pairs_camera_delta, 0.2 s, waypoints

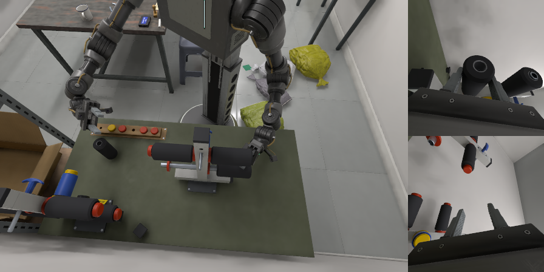R -377 -44 686, 68 38 -63, 28 -93 -25, 52. L 146 130 748, -59 64 -50, 1 -61 -80, 56. Base. Camera 884, 0 -45 -89

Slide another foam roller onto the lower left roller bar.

R: position x=+0 y=+0 z=+0 | L: position x=-25 y=-2 z=+1 rotation rx=+0.1 ry=+0.0 rz=+0.2 grip=-9 | base forward=+0 left=+0 turn_left=+0.0
